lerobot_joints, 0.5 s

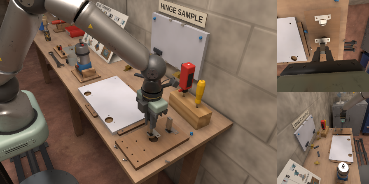R joints 44 30 2 98 -1 52 -41, 437 -355 96, 1 0 -100, 0 -100 0, 17. Torso joints 450. Camera 90 -778 624, 46 67 -58, 83 -56 1
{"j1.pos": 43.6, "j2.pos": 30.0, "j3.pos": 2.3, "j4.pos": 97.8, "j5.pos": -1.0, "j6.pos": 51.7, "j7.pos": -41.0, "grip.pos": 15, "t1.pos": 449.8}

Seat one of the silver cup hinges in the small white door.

{"j1.pos": 38.6, "j2.pos": 15.1, "j3.pos": 3.3, "j4.pos": 120.1, "j5.pos": -0.8, "j6.pos": 44.4, "j7.pos": -34.9, "grip.pos": 0, "t1.pos": 449.8}
